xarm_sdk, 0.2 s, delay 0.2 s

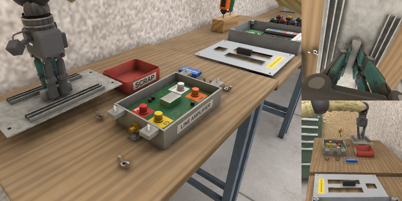R 941 -73 75, -1 0 -100, 98 -21 -1, 16. Camera 466 253 352, 44 -73 -52, -86 -51 -1
arm.set_servo_cartesian([940.8, -72.9, 74.5, -179.4, 0.0, 78.1])
arm.set_gripper_position(119)

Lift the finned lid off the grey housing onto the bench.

arm.set_servo_cartesian([956.0, -66.0, 30.5, -180.1, -0.1, 78.1])
arm.set_gripper_position(0)
